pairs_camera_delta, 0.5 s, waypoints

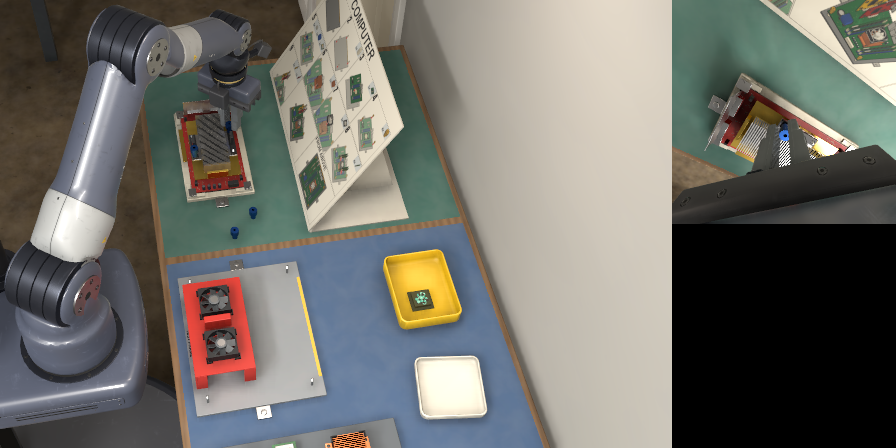R -203 -199 1868, -6 60 80, 88 41 -24, 14. Base. Camera 2269, 6 -59 -80

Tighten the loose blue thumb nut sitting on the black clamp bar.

position x=-2 y=-1 z=+0 rotation rx=+1.4 ry=-12.2 rz=-16.1 grip=+15 | base forward=+0 left=+0 turn_left=+0.0
